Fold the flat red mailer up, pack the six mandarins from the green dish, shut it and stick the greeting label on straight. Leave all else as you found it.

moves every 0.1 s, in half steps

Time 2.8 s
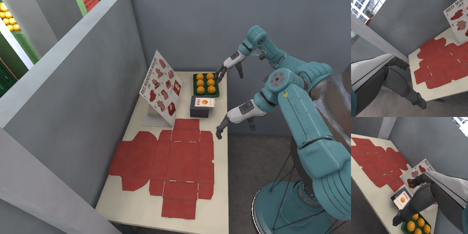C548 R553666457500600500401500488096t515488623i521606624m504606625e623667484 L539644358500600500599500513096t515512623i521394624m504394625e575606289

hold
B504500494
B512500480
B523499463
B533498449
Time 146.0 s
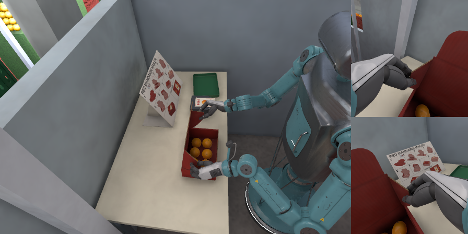C548 R514700425423553464455496589000t517540624i522554625m504552624e613710460 L503700359442554561574503567000t516460624i522446625m504447624e597707302

R515526451500532512500e490504451 L533524543506462513500
R517534463500516516500m500498500e512508476 L531532532505478517500m500501500
R521546479503500518500 L529542516503494520500
R521552491505492517500 L523548505503504520500
R518552497506488515500 L518550499501510518500e546500469
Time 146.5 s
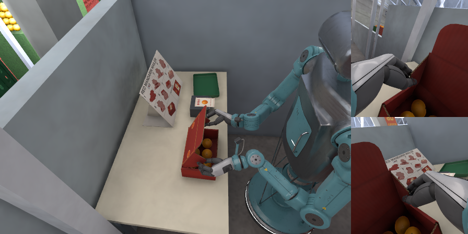C548 R519705420411540477471490595000t517540624i523556626m504553625e618712457 L510706363424541551559510580000t518460624i522444626m504448624e613714312

R508536497 L510536500e524498474
R499520494 L503518504
L501510506500504498500
hold
hold
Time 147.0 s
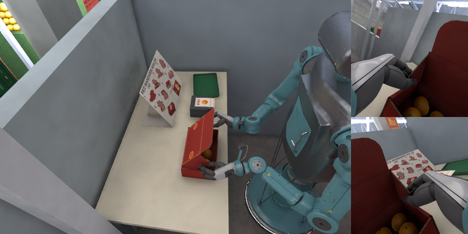C548 R521710420409535475469486594000t517540624i523557626m504553625e620712460 L512710362423534553561514578000t517460624i523444626m504447625e616714309

R497508494t500517493i497482492m501495497 Lt499489496i498511496m500500499
Rt501527487i496475488m501491495 Lt500496499i499504499m500500499
Rt502531484i497473486m501489494 Lt500501500i500499500m500499500
Rt502531484i497473486 Lt500501500
Lt500502500i500499500m500498501
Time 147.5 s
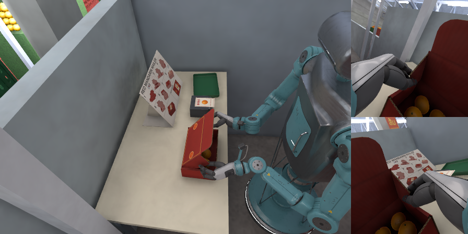C548 R521710420410535476469486594000t517541624i522556625m505553625e620712459 L512711363423535554561514578002t518461625i522442627m504446624e616714309

Rt501531484 Lt500502500i500499500m500497501
L498502502t499506500i500496499m500494500
Lt498511500i500490499m500489500
Lt498515500i500484498m500485500
Lt498517500i498480498m500484501
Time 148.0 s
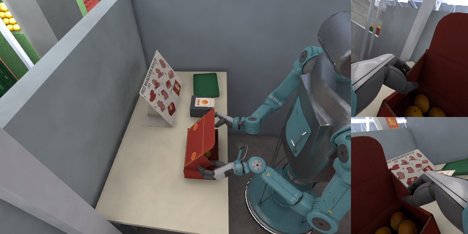C548 R521710419410535475469486594000t517541624i521555625m506553625e620712459 L512711363424536554562514577024t516472625i523431625m504435625e616713309

Lt499513500i499488500m500486501
R500506498500496498500 Li499496501m500492500
Lt500504500
Li500502500
Lm500499500
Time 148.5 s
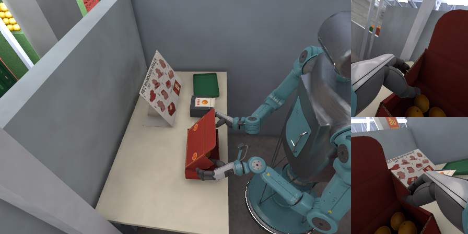C548 R521710419410535475468486594000t517541624i521555625m506552625e620712459 L512711363424536554562514577049t515485625i521420626m504421625e616713309

hold
hold
Rt500531484
L502500500
L514500496
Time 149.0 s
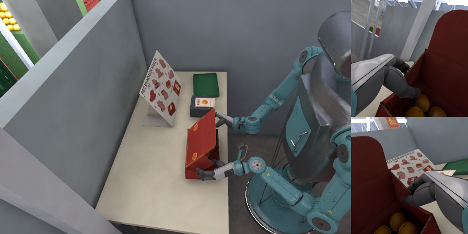C548 R521710419410535475468486594000t517541624i521555625m506552625e620712459 L512711363424536554562514577050t515486625i521421625m504421625e616713309

L525500490
L530500487
L532498483
L526494458e528486457
L516490433498502498500e517472427
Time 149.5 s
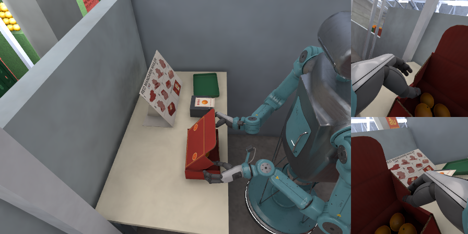C548 R521710419410535475468486594000t517541624i521555625m506552625e620712459 L519710357424536554562514577050t515486625i521421625m504421625e623712303

L493472440489520492500e471452393
L472454464477540485500e421424371
L460444478471550482500e390390367
L459440482469554481500
Rt499531484 L459442484468552479500
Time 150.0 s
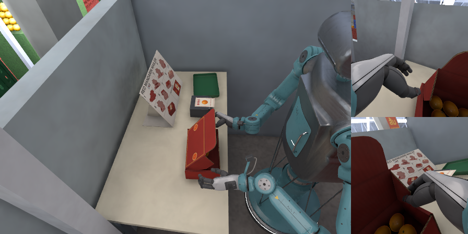C548 R521710419410535475468486594000t517541624i521555625m506552625e620712459 L514699348451556567586518548050t515486625i521421625m504421625e604688271

L459444484468550479500
L463438494467548481500
L467430507467546485500
L479420534466542491500
L493412560465538497500
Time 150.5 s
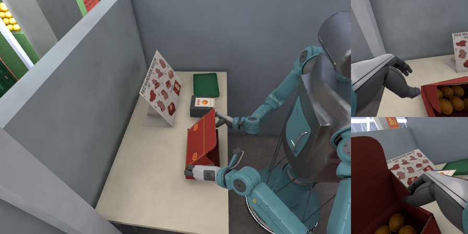C548 R521710419410535475468486594000t517541624i521555625m506552625e620712459 L506685347486579560599512507050t515486625i521421625m504421625e582663267

L506418580465528507500
L510432592469518519500
L514452603472506531500
L516468615476496542500
L522476614484494551500
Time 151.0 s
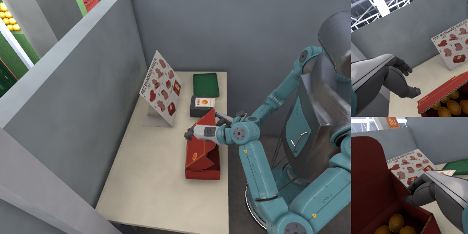C548 R521710419410535475468486594000t517541624i521555625m506552625e620712459 L508667370481591536595526485050t515486625i521421625m504421625e560662289

L528482605492494556500e459520591
L534492588501496561500e481532574
L536498575508498564500e499548559
L535510557509500555500e509552543
L531520542509500543500e514548528
